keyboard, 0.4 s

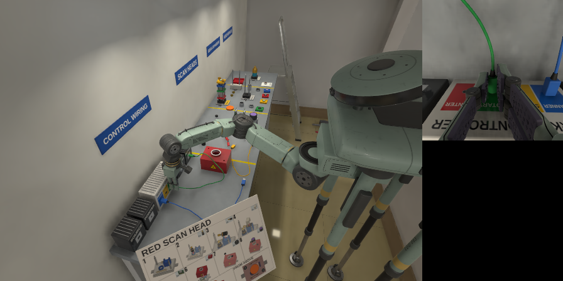R -209 770 682, -8 100 3, -30 1 -95, 13. Base. Camera 1672, -3 61 79, 100 5 0

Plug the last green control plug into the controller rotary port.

> a10 w4 j1 x13 B -1 0 0.0
